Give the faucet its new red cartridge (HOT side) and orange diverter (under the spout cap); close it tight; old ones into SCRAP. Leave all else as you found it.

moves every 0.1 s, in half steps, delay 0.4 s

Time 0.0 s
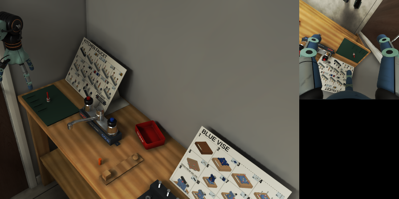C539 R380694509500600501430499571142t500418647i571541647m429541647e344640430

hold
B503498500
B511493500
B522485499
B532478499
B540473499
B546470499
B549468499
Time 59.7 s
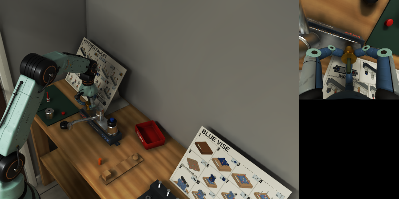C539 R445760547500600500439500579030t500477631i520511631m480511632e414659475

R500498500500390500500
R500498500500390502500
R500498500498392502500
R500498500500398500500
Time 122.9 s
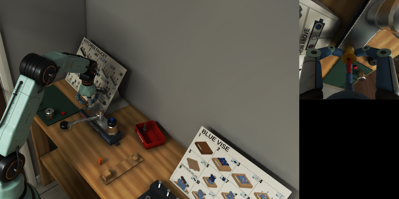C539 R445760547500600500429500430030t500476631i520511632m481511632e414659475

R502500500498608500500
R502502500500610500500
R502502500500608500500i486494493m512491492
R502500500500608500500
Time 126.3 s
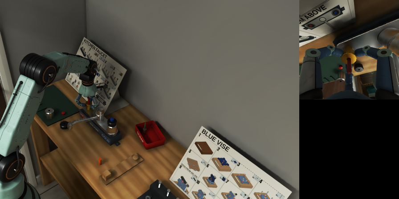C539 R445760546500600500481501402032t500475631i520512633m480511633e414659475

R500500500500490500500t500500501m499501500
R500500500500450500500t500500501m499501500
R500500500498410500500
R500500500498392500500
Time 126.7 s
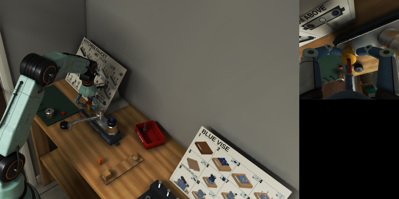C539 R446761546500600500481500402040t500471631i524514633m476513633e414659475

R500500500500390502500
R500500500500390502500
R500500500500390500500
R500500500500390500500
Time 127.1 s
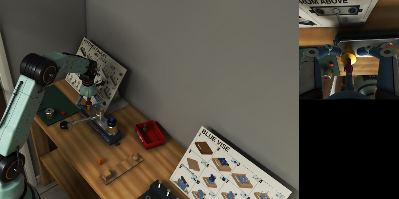C539 R446761546500600500527500404042t500471632i525514633m475514633e414659475

R500498500500388500500
R500500500500390502500
R500500500500390502500
R500500500500390500500
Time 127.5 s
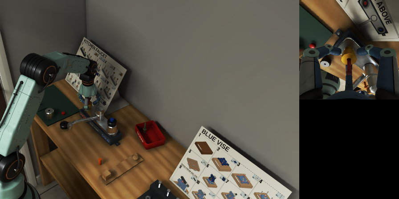C539 R446761547500600500590500456042t500471632i525514633m475514633e414659475

R500500500500390500500
R500500502500392500500
R500500502500390500500
R500500500498390500500
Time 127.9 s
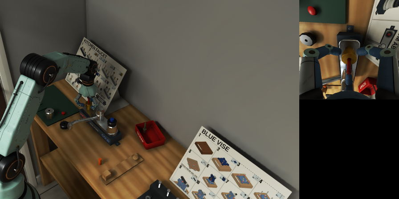C539 R446760547500600500593500537042t500471632i525514633m475514633e414659475

R500500500498390500500
R500500500500390500500
R500500500500388502500
R500498500500390500500
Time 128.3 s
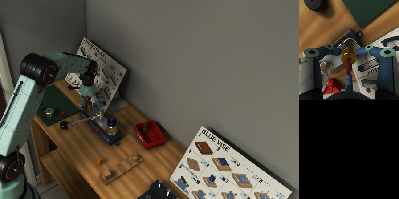C539 R446760547500600500535500594042t500471632i525514633m475514633e414659475

R500500500500392500500
R500500500500390500500
R500500500500390500500
R500500500500390500500
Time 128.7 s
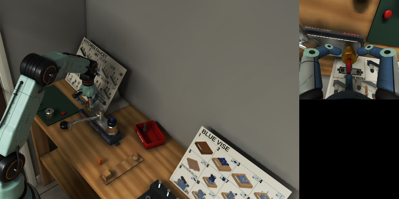C539 R446760547500600500455500589042t500471632i525514633m475514633e414659475

R500500500500392500500
R500500500500390500500
R500500500500390500500
R500500500498390500500
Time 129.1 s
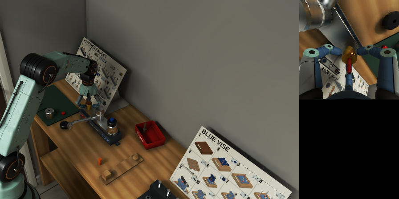C539 R446760547500600500403500526042t500471632i525514633m475514633e414659475

R500500502500402500500
R500500502500440500500
hold
hold
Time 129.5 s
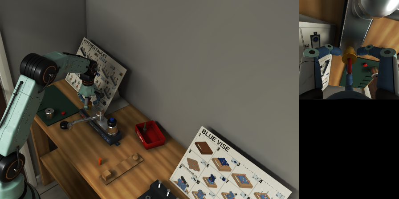C539 R446760547500600500416500446042t500471632i525514633m475514633e414659475

Rt500502500i499499500m501500500
Rt500506500i496497500m505498500
hold
Ri496498500m505497500
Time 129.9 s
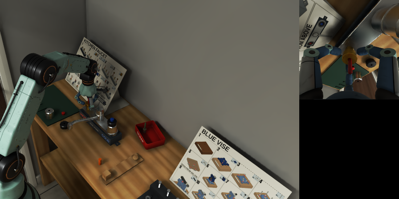C539 R446760547500600500441500419042t500471632i525514633m475514633e414659476

Rt500503500i499500500m502499500
Rt500499499i497499498m503498498
R500500500t500503497i492495495m508495495
Rt500507496i487492492m513493492
Rt500505498i490495495m510495495
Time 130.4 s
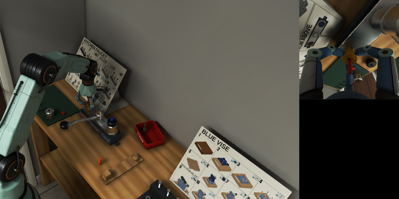C539 R446760547500600500441500419033t500477633i522513633m479512633e414659476

R500498500500528500500t500505498i490495495m510495495
R500498500500574500500m510495494
R502498500500602500500t500506497i489495494m510494493
R502498500500608500500i488495493m511493493
R500498500500608500500t500507496i487494492m512492492
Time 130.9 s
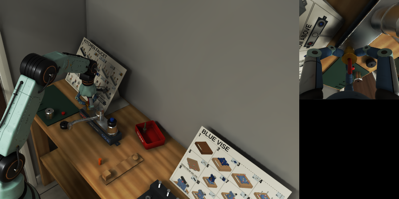C539 R446760547500600500438500421030t500477631i521511632m480511632e414659476

R500498500500610500500
R500498500500612500500
R500498500500612498500
R500498500500610498500
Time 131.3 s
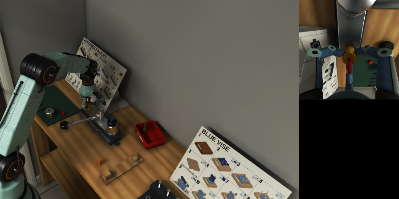C539 R446760547500600500401500484030t500477632i521511632m481511632e414659476

R500498500500610500500
R500498500500608500500
R500498500500610500500
R500498500500610500500
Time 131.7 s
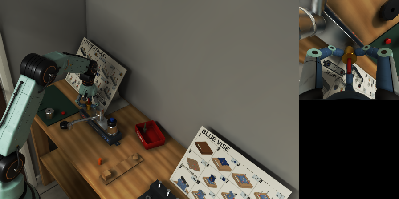C539 R446760547500600500422500563030t500477632i521510632m481511632e414659476

R500498502500610500500
R500498502502612500500
R500498502502610498500
R500498500500612498500
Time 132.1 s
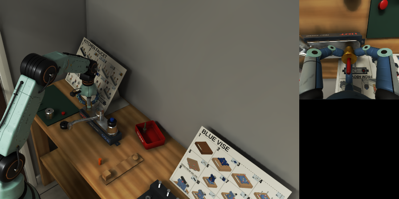C539 R446761547500600500493500600030t500477632i521510632m481511632e414659476

R500498502500610500500
R500498502500610500500
R500498502500610500500
R500498502500610498500
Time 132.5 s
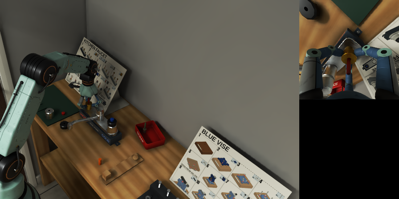C539 R446761547500600500570500572030t500476632i521510632m480511632e414659476

R500498502502610498500
R500498502502610498500
R500498502500610500500
R500498502500612500500
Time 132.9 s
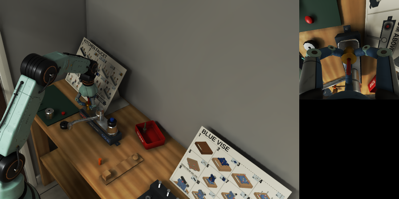C539 R446761547500600500600500497030t500476632i520510632m480510632e414659476

R500498502500612498500
R500498502500610498500
R500498502500608500500
R502498502500582500500
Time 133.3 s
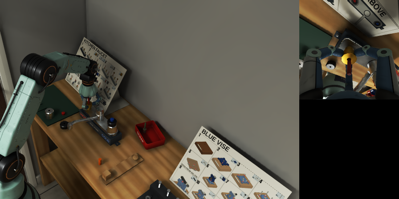C539 R446761547500600500565500424030t500477632i520510632m480511632e414659476

R502498502500538500500
hold
hold
Rt500505497i491496495m509494494
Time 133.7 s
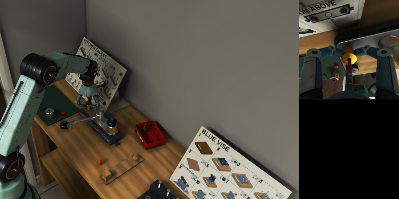C539 R445761547500600500490500400030t500477631i521510632m480511632e414659476

Rt500502499i497499499m503498499
Rt500499500i501501500m499501500
Rt500496500i503501500m497501500
Rt500495500i504502499m497502499
R500500500
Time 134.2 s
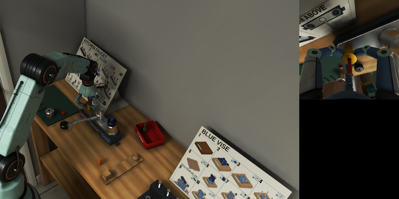C539 R445761547500600500481500402030t500477631i521511632m480511632e414659476

hold
Ri501501500m498501500
R500500500500490500500t500499501i500501501
R500500500500450500500
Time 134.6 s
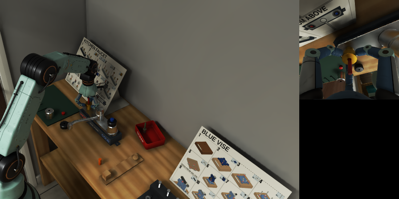C539 R446760547500600500481500402037t500474632i523512632m477513633e414659476

R500500500500410500500
R500500500500392500500
R500500500500390500500
R500500500500388500500
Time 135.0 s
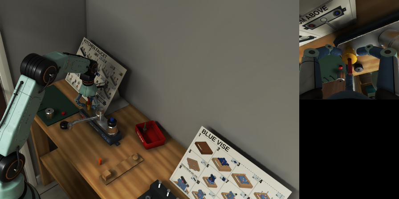C539 R446760547500600500484500401041t500471632i525514632m475514632e414659476

R500500500500390500500
R500500498500392502500
R500500498500392502500
R500500500500390500500
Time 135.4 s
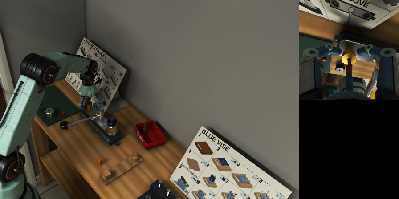C539 R446760547500600500556500417042t500471632i525514632m475514632e414659476

R500500500500388500500
R500500500500390500500
R500500500500392500500
R500500500498390500500
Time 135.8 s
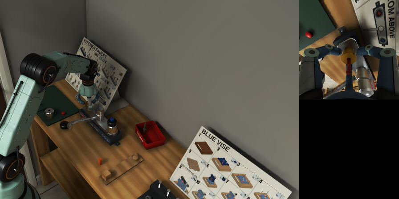C539 R446760547500600500599500485042t500471632i525514632m475514632e414659475

R500500500498390500500
R500502500500390500500
R500500500500388502500
R500500500500388502500
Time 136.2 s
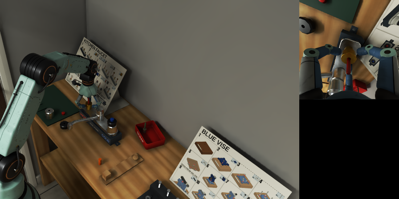C539 R446760547500600501578500563042t500471632i525514632m475514632e414659475

R500500500500390500500
R500500500500392500500
R500500500500392500500
R500500500500390500500
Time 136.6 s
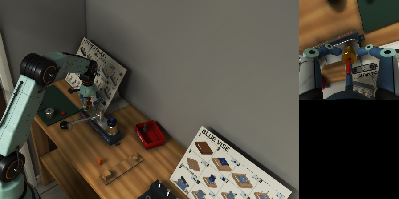C539 R446760547500600500505500600042t500471632i525514632m475514632e414659476

R500500500500392500500
R500500500500390500500
R500500500500390500500
R500500500500390500500
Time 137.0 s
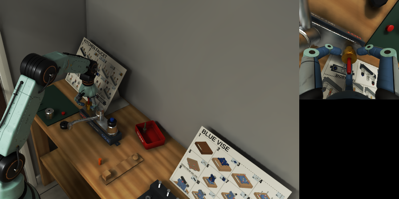C539 R446761547500600500429500571042t500471632i525514632m475514632e414659476

R500500500500390500500
R500500500500390500500
R500500500500402500500
R500500500500442500500
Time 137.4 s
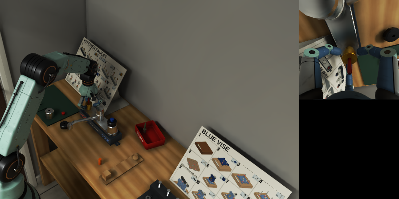C539 R446761547500600500400500496042t500471632i525514632m475514632e414659476

hold
R500500500500498500500
hold
Rt500506500i496498500m504498500
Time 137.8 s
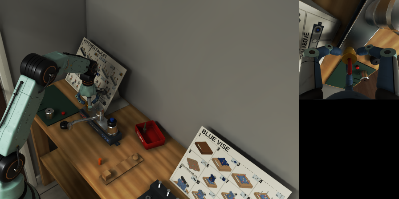C539 R446761547500600500434500425042t500471632i525514632m475514632e414659476

hold
Ri496498500m504498500
Rt500503500i496498500m504498500
Rt500498500i499500500m501500500
Rt500502498i494497497m506497497
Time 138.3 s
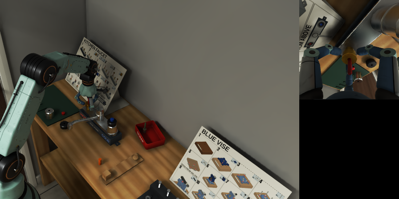C539 R446761547500600500440500420040t500472632i524514632m475514632e414659476

Rt500506495i489494493m510494493
R500500500t500509495i487492491m513492491
R500498500500510500500
R500498500500550500500i488493493m512494493
R500498500500590500500
R500498500500606500500m511493493
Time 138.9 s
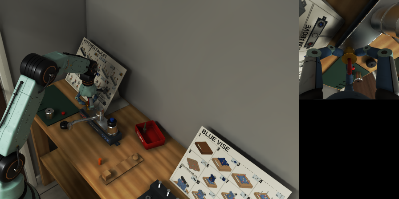C539 R446761547500600500440500420031t500477632i520512632m479512632e414659476

R500498500500610500500
R500498500500612500500
R500498500500610500500
R500498500500610500500
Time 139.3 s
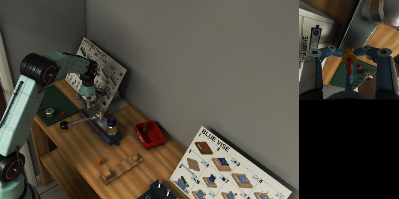C539 R446761547500600500416500446030t500477631i521511632m480512631e414659476

R500498500500610500500
R500498500500610500500
R500498500500610500500
R500498500500610500500i487495493
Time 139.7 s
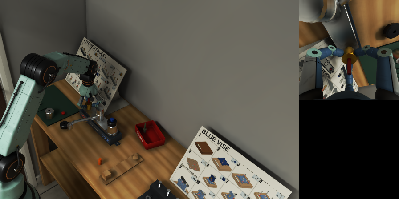C539 R446761547500600500403500526030t500477631i521511632m480512631e414659475

R500498500500610500500
R500498500500610500500
R500498500500612500500
R500498500500610498500
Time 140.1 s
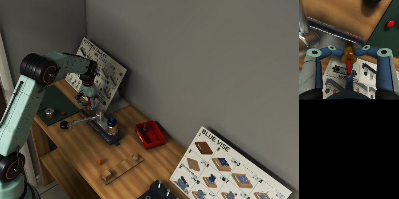C539 R446761547500600500454500589030t500477631i521510632m481512631e414659476

R500498500500610498500
R500498500500608500500
R500498500502610500500
R500498500500610498500
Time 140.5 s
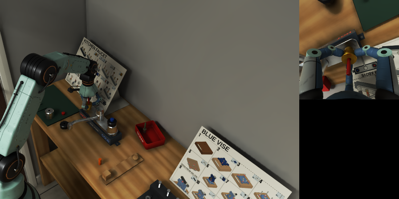C539 R446761547500600500535500594030t500477631i520511632m480512631e414659476

R500498500500610498500
R500498500500610500500
R500498500500610500500
R500500500500610498500i487496493m511492493
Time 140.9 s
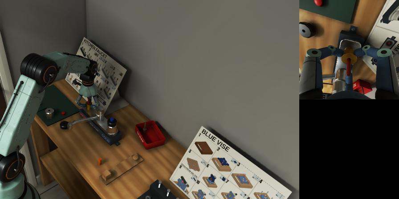C539 R446761547500600500593500537030t500477631i520511632m480512631e414659476

R500498500500610498500
R500498500500608500500
R500500500500610500500
R500500500500612498500
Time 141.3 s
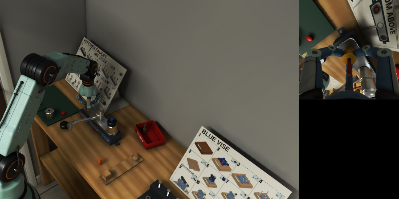C539 R446761547500600500585500447030t500477631i520511632m480512632e414659476

R500498500500600498500
R500498500500560500500
R500498500500520500500
hold
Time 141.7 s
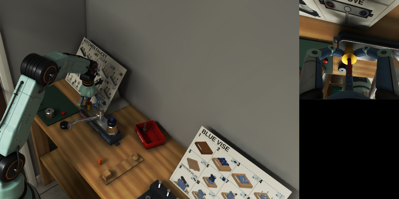C539 R446761547500600500529500404030t500477631i520511632m480511632e414659476

R500498500500500500500
Rt500505497i491496495m508495495
Rt500502499i497499499m503498499
Rt500499500i501501500m499501500
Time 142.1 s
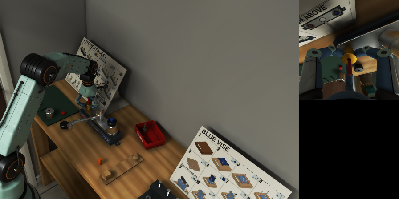C539 R446761547500600500482500402030t500477631i520512632m480511632e414659476

Rt500496500i503502500m497502500
Rt500496500i503502500m497502500
hold
Rt500498500i502501500
Rm499501500
R500500500500490500500t500499501
R500502500500450500500t500499501
R500502500500410500500m499500500
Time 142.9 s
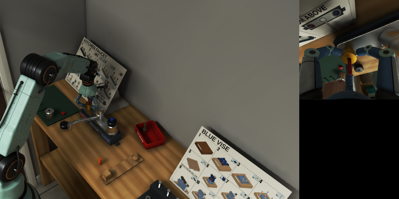C539 R446761547500600500482500402039t500473632i523514632m476514632e414659476

R500500500500392500500
R500500500500390500500
R500500500500392500500
R500500500500390500500
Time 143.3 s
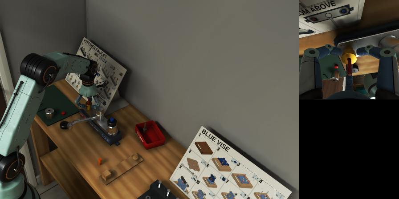C539 R446761547500600500507500400041t500471632i524514632m476514632e414659476

R500500500500390502500
R500500500498388502500
R500500500500388500500
R500500500500390500500
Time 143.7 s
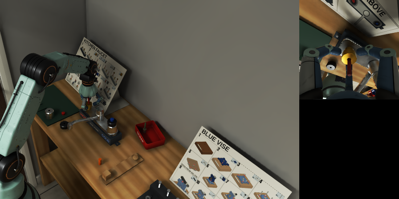C539 R446761547500600500578500437042t500471633i524514632m475514632e414659476

R500500500500392500500
R500500500500390500500
R500500500500390500500
R500500500498390502500
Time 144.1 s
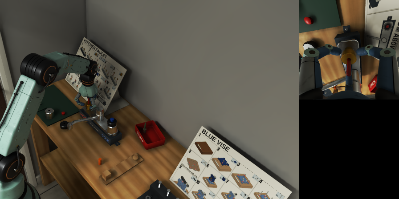C539 R446761547500600500599500516042t500471633i524514632m475514632e414659476

R500500500498390502500
R500500500500390500500
R500500500500390500500
R500500500500390500500
